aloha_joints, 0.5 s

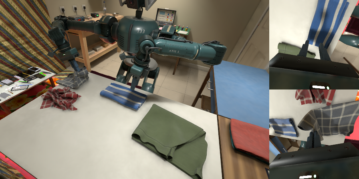R joints 97 69 -93 115 -69 77 -139, 396 -226 864, -3 38 -92, 7 -92 -38, 3. L joints 103 49 -91 114 103 -86 -24, 414 159 899, 4 -15 -99, -100 -2 -4, 35. Torso joints 254. Base. Camera 889 336 1275, -73 -27 -62, -40 91 7
[1.790, 0.863, -1.581, 1.990, 1.792, -1.505, -0.416, 0.32, 1.698, 1.197, -1.629, 2.010, -1.207, 1.342, -2.430, 0.03, 0.254, 0.000, 0.000, 0.000]

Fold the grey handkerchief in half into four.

[1.790, 0.863, -1.581, 1.990, 1.792, -1.506, -0.415, 0.32, 1.539, 1.353, -1.618, 1.883, -0.980, 1.219, -2.792, 0.04, 0.254, 0.000, 0.000, 0.000]
